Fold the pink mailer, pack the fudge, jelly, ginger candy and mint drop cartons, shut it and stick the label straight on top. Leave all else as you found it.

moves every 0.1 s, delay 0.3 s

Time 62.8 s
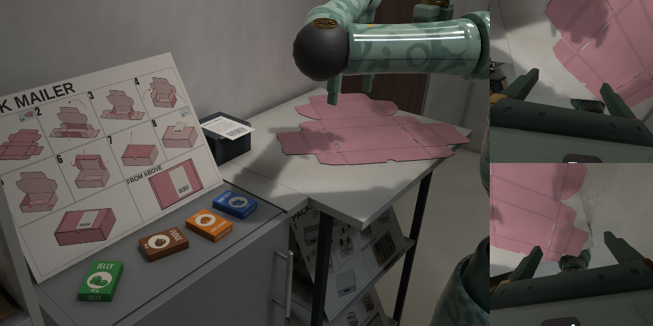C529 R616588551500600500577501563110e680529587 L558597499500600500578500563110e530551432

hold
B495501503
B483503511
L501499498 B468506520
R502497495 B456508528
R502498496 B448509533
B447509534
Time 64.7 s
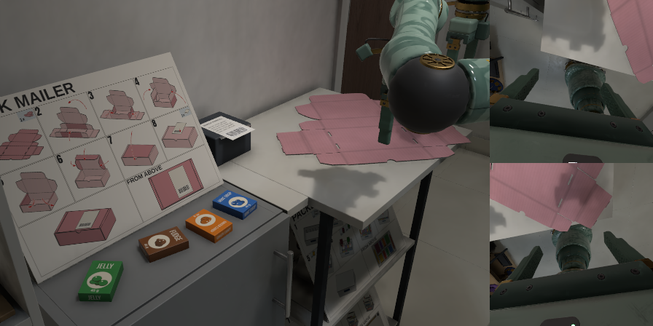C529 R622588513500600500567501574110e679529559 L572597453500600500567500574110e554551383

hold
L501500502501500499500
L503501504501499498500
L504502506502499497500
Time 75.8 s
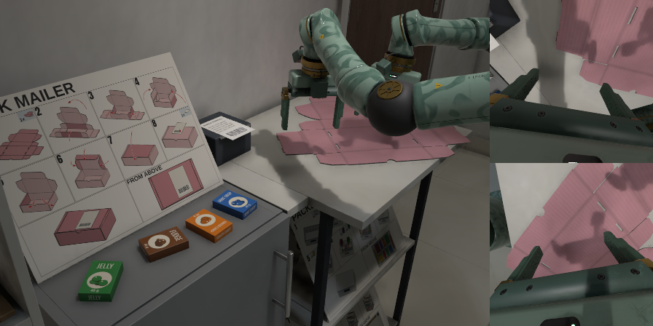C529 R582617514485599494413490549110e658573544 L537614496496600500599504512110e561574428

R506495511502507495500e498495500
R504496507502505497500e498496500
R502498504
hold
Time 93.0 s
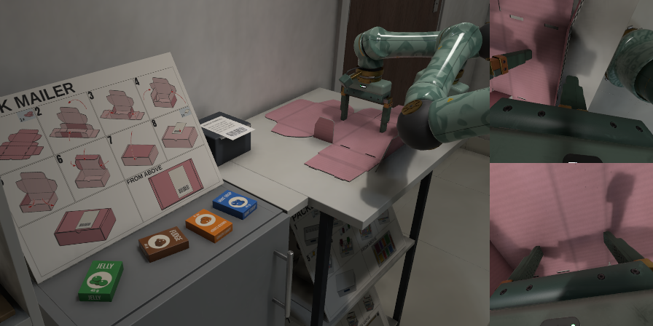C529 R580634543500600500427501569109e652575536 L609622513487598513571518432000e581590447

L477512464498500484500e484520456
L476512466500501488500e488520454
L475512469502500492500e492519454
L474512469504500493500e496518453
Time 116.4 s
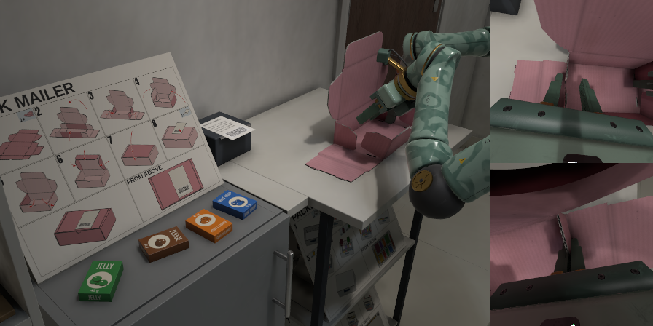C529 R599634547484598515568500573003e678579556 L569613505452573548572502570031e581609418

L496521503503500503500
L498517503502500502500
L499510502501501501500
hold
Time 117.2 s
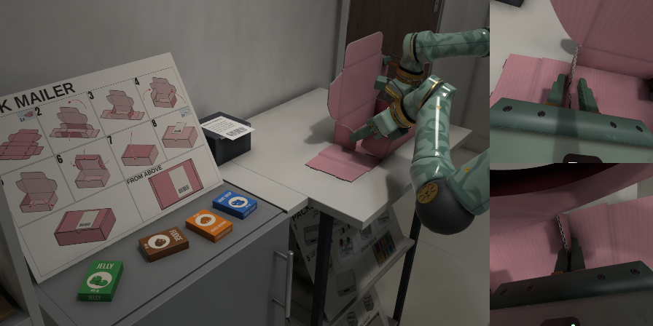C529 R599634547484598515568500573003e678579556 L566625507445565552568500573024e581611411

L501502501499498499497
hold
L500501500500500500497
L499500500
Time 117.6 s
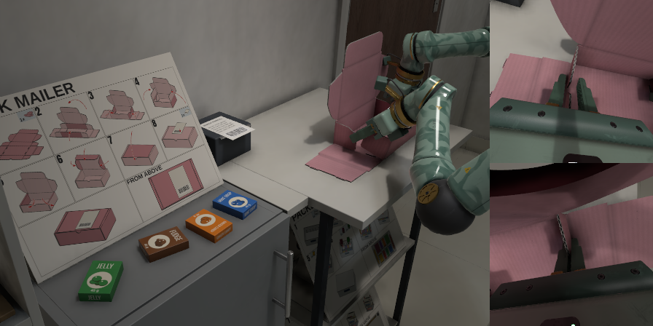C529 R599634547484598515568500573003e678579556 L566625506444565551568500574021e582611411

L499500501500500500497
hold
L499501501500500500497
hold
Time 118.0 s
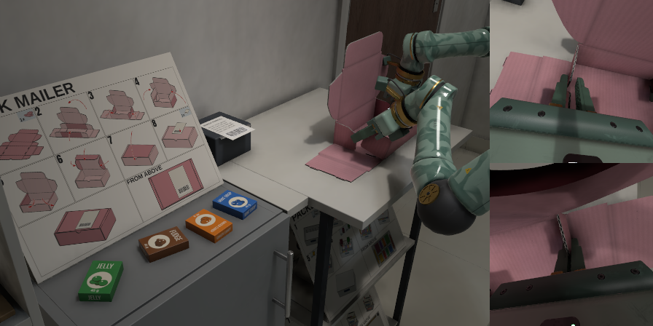C529 R599634547484598515568500573003e678579556 L567626506444566551567500574015e582611411

L500501500499500500497
hold
L500500500500500500497
hold
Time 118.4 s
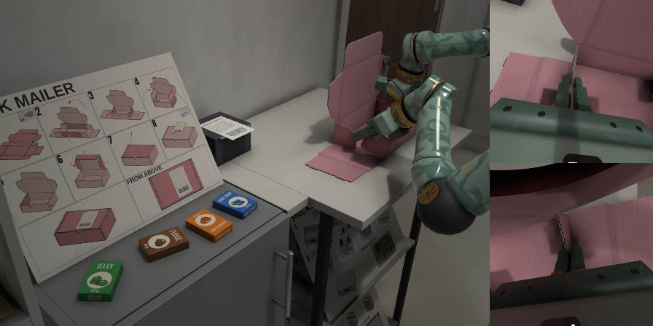C529 R599634547484598515568500573003e678579556 L566626507444566551567500574009e582611411

L500502501499500499500
L500504501498500497506
L500507501496500495500
L499510501495501494500
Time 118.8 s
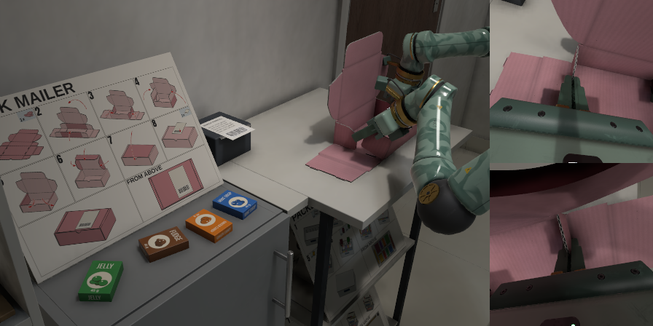C529 R598634547484598515568500573003e678579556 L566626506444566550567500575002e582611412

L499512501494501494506
L499514501494500493500
L499515501494500493500
L499516501494501494500
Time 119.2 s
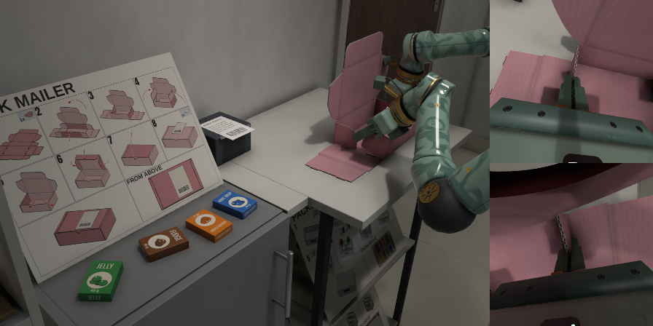C529 R598634547484598515568500573003e678579556 L566626506446569548567500575003e583611413

L499517501494501494500e497498503
L499517501495501494500
L499518501495501494500
R500508502 L500517501495501494500
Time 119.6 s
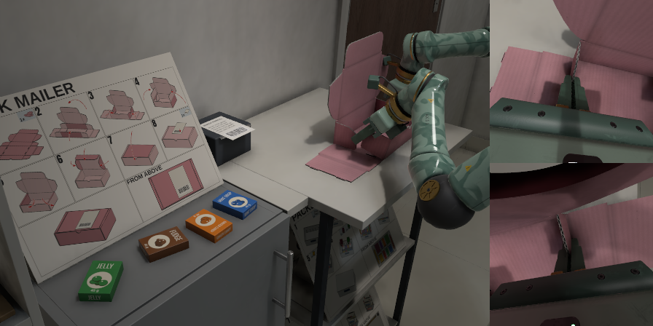C529 R598634547484598515568500573003e678579556 L566628506450575543566500575003e583611415

L500517501496501495500
L499517500
L499517501
L499517501
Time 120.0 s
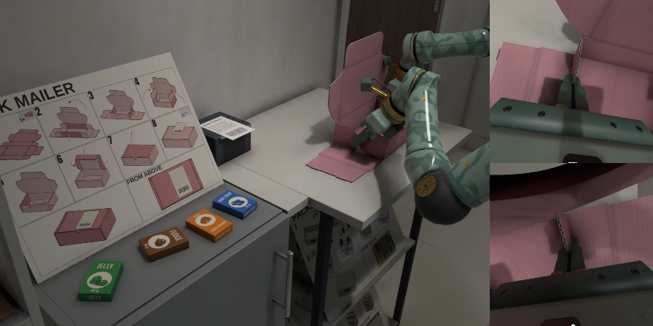C529 R598634547484598514568500573003e678579556 L566630507455580540566500575003e583611417

L499513501
L500511501498501498500
hold
hold
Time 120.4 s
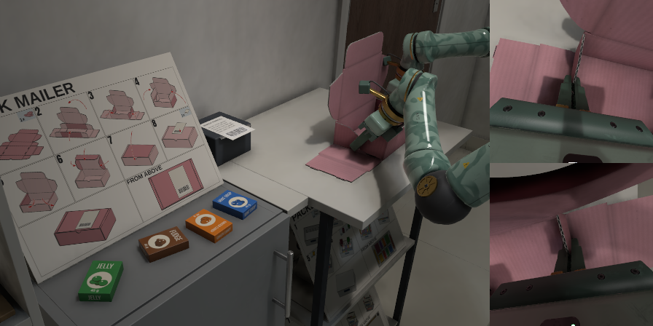C529 R598634547484598514568501573003e678579556 L566632507457581538566500575003e583611417

hold
R500506502500500499513 L499509500499500499490
R500503502500500499521
R500494502
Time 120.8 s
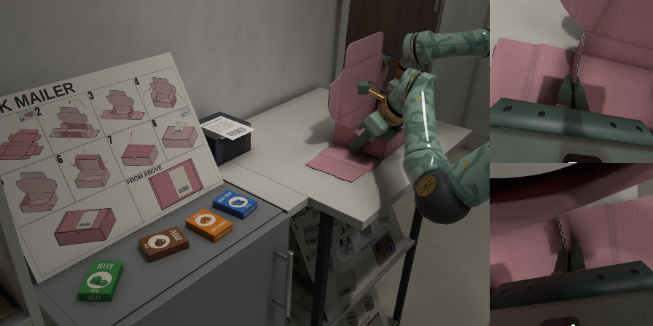C529 R598634547484598514568501573003e678579556 L566633507457582538567500575003e583611418

R501482503
R503466498498500498500
R507457496497500496489
R517463506496499494500
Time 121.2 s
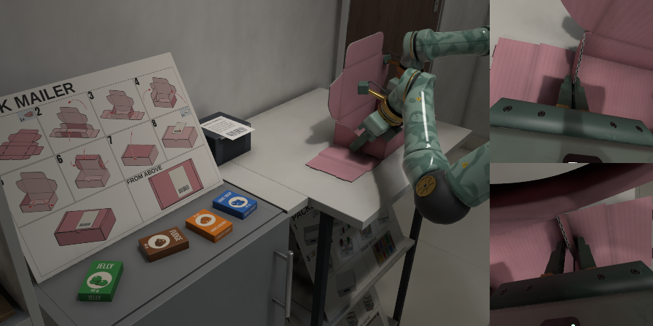C529 R599633547484598514568500573024e678579556 L566633507457582538566500575002e583611418

R526477518494499493485
R531494529494499494500
R533508535495500494500
R532519536497500494500
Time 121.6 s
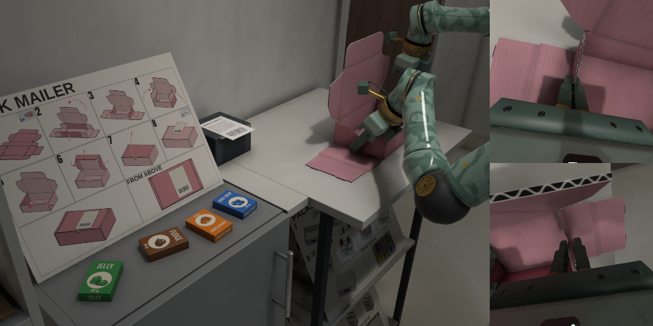C529 R604616548489599510568500574000e679569560 L566633507457582538566500575002e583611418

R530523536498499495500
R530527535499499495500
R528527532499500495500
R516525518
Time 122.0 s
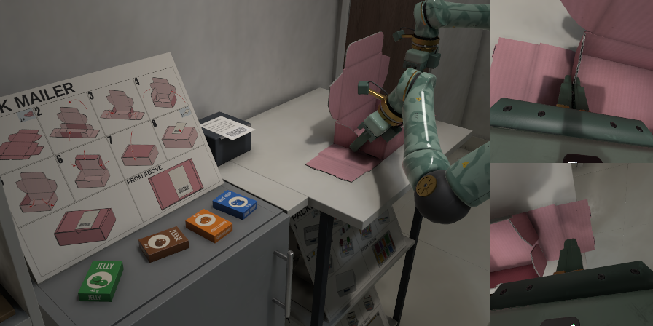C529 R618620562497600504567499574000e691568564 L566633507457582538566500575002e583611417

R503522504
R497517498
R496511497
R494507494
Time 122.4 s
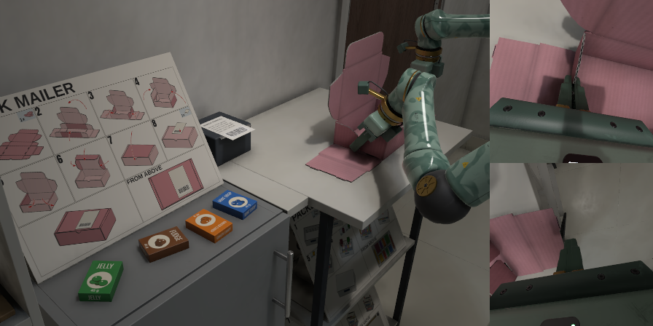C529 R627631572502600502566497575000e698573565 L566633507457582538567500575002e583611417

R492503492
R493500494
hold
R495500495
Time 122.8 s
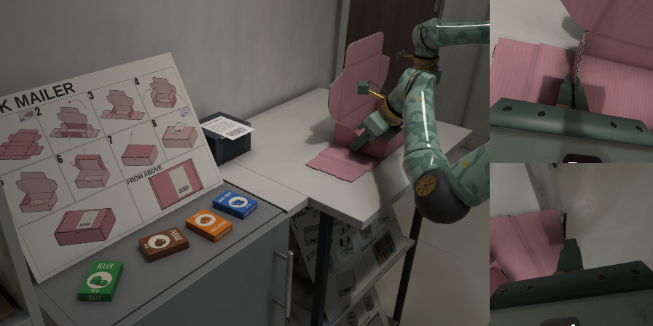C529 R626635571503600503567496575000e697575564 L566633507457582538567500575002e583611418

hold
hold
R496499497
R497497498
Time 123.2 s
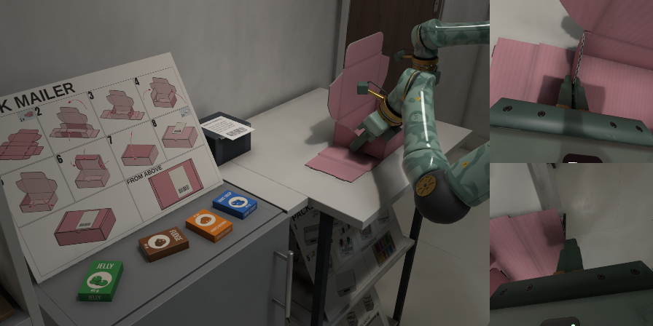C529 R625635570503600504567495575000e696575564 L566633507458582538567500575002e583611417

R497493498499499501500
R496489497
R494486495
R493483493
R490481490498500502500
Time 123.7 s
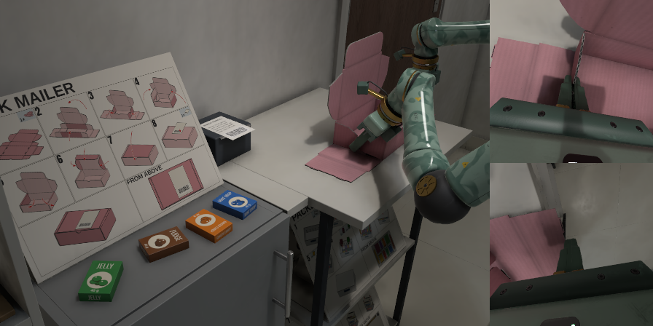C529 R625634571503600504566495575000e696575564 L566633507458582538567500575002e583611417

R488481487496500503500
R485483484496500504500
R483486481496500504500
R489489489494500505500
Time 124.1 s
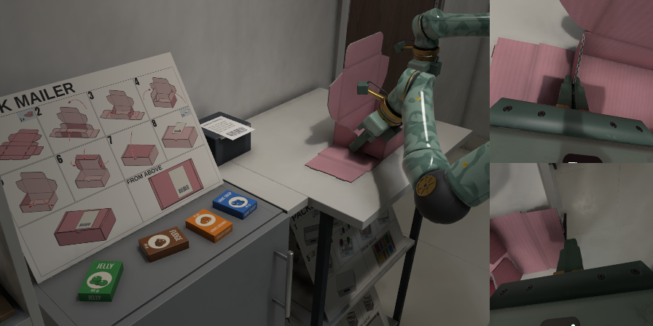C529 R624627569502600503566496575000e695571565 L566633506458582538567500575002e583611417

R501494504492500507500
R513504518490500508500
R517518522489500509500
R514526517490500509500
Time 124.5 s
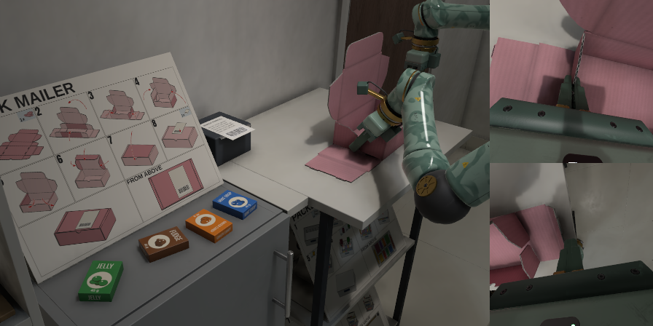C529 R619620564497600497566504575000e693569565 L566633506458583537566500575002e583611418

R506527507492500508500e516521495
R498519498494500506500
R493509493495500504500
R490496490497500503500
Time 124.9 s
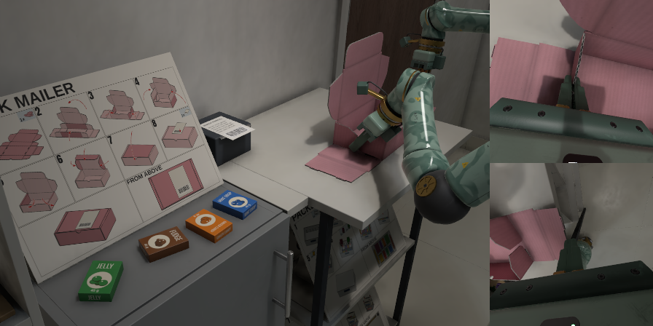C529 R625626571485597483564523573000e704574565 L566633506458583537566500575002e583611417

R489487489498500502510
R489483487
R489483487499500500525
R490485490501500502500
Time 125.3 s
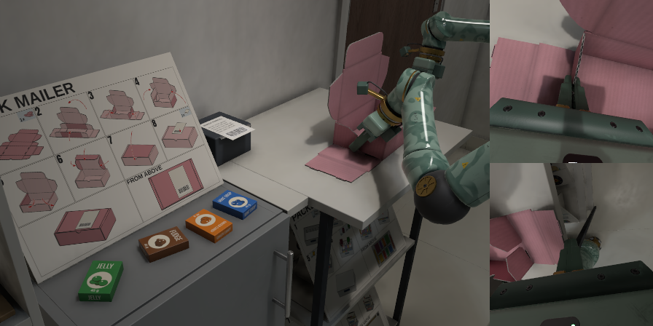C529 R623630569479595476563532571000e705578564 L566633506458583537567500575002e583611417

R490489492504500505521
R490489491505500507500
R488487488506500507512
R484485484506499508500
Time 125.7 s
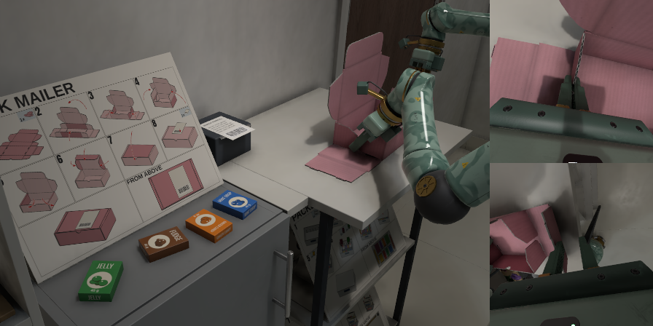C529 R620624565477594475562534571028e703576565 L566633506458583537567500575002e583611418

R479484479506499509500
R474490475505499510500
R469498473504499509500
R470505476504499508500
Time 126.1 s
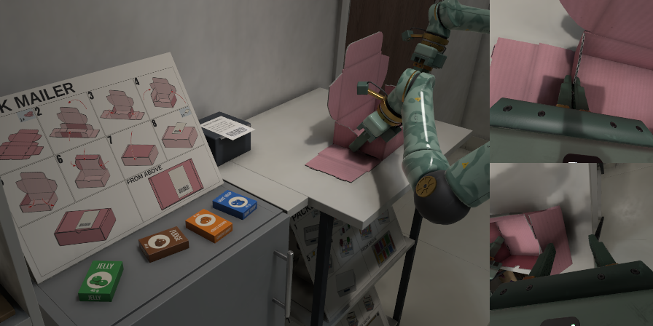C529 R614618560467593484558534574060e705576565 L566633506458582538567500575002e583611417

R475510483505500508478
R482509489506500506500
R486505492507501504500
R491501496506501502500
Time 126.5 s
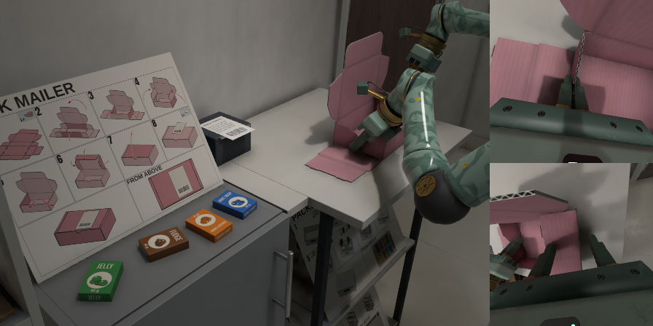C529 R602615549455589490553535577061e699579563 L566633506457582538567500575002e583611417

hold
hold
hold
hold
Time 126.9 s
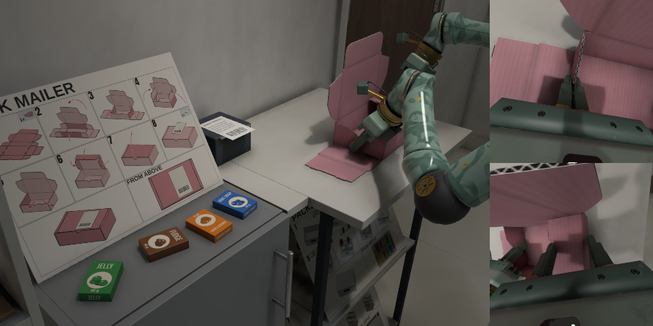C529 R597617545449586498551532580055e695583561 L566633506457582538567500575002e583611417

hold
R498507503509504498497
R497511505518508497500
R496511506521510496494
R496509507519510497488
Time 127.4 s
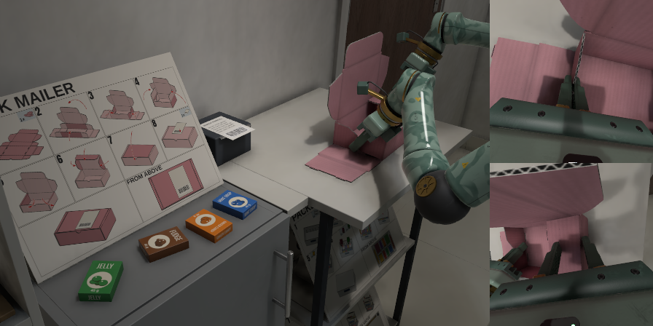C529 R596617545449586499551531580039e695582561 L566633506457582538566500575002e583611417

R496511507516508499500
R497515506512505502495
R497517506508503504500
R498517505506501504491
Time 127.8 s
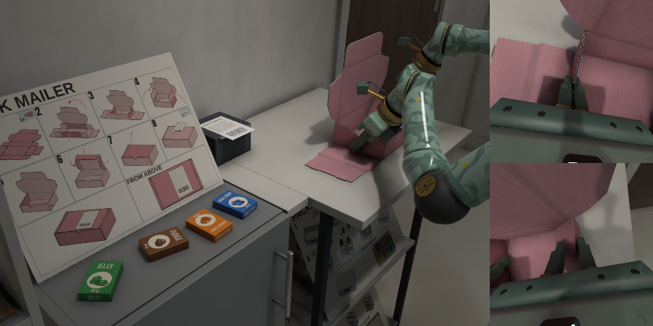C529 R596620547454585525561510579024e688584558 L566633506457582538566500575002e583611418

R500516505504500503500
R500517503503500503492
R499517502
R498517501
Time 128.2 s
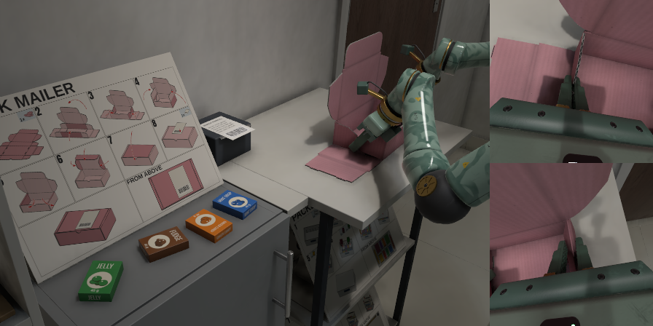C529 R594625549452578541566501575017e687587556 L566633506457582537566500575002e583611418

hold
R498514501498501498497
hold
hold
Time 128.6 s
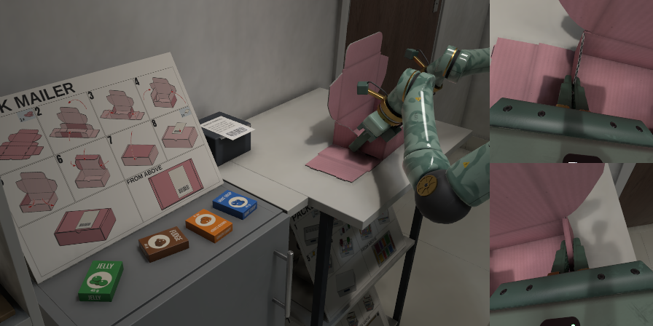C529 R595626550448573545566500575009e689589556 L566633506457582537566500575002e583611418

R499518501 L501504501
R500522502 L501500501
R500525502 L501499501
R500527502
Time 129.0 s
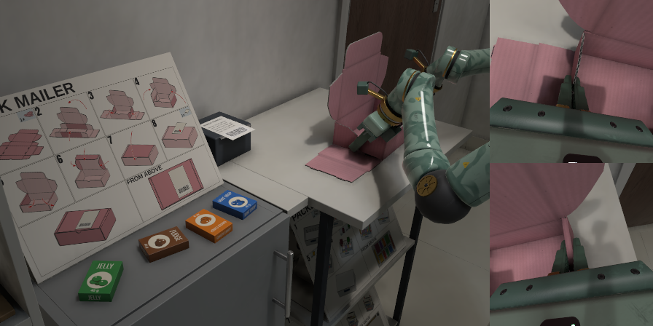C529 R595627550448573545566500575009e689589556 L566633506457582537566500575002e583611418

R500526502498501497504
hold
hold
hold
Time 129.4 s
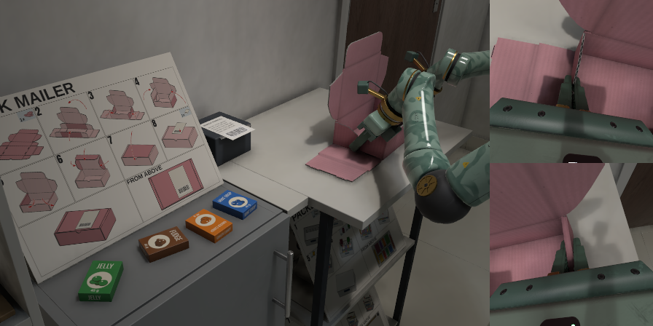C529 R595628550447572546565500576009e690590555 L566633506457582537566501575002e583611418

hold
hold
R500519501499500498510
hold
